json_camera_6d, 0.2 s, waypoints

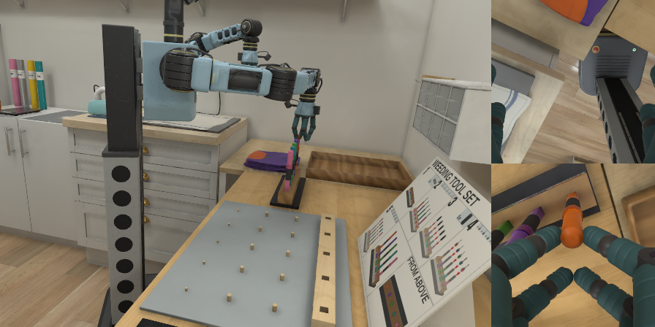R 218 -102 1318, -7 95 29, 59 -20 79, 13, tips 19 -15 131, 19 14 131, -19 8 129, -19 -8 129. L 9 -337 1461, -7 95 29, 21 30 -93, 112, tips 19 66 131, 19 -66 131, -19 -66 131, -19 66 131. Base. Camera 466, 6 -95 -29
{"right": {"position": [0.218, -0.102, 1.318], "rotation": [-0.808, -0.224, 0.545, 0.585, -0.198, 0.786], "gripper": 0.013, "thumb": [0.019, -0.015, 0.131], "index": [0.019, 0.014, 0.131], "middle": [-0.019, 0.008, 0.129], "ring": [-0.019, -0.008, 0.129]}, "left": {"position": [0.009, -0.337, 1.461], "rotation": [0.976, 0.002, 0.217, 0.207, 0.300, -0.931], "gripper": 0.112, "thumb": [0.019, 0.066, 0.131], "index": [0.019, -0.066, 0.131], "middle": [-0.019, -0.066, 0.131], "ring": [-0.019, 0.066, 0.131]}, "base": [0.000, 0.000, 0.000]}

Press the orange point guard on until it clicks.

{"right": {"position": [0.217, -0.098, 1.319], "rotation": [-0.808, -0.224, 0.545, 0.585, -0.199, 0.786], "gripper": 0.011, "thumb": [0.019, -0.015, 0.131], "index": [0.019, 0.014, 0.131], "middle": [-0.019, 0.008, 0.129], "ring": [-0.019, -0.008, 0.129]}, "left": {"position": [0.009, -0.337, 1.461], "rotation": [0.976, 0.002, 0.217, 0.207, 0.301, -0.931], "gripper": 0.112, "thumb": [0.019, 0.066, 0.131], "index": [0.019, -0.066, 0.131], "middle": [-0.019, -0.066, 0.131], "ring": [-0.019, 0.066, 0.131]}, "base": [0.000, 0.000, 0.000]}
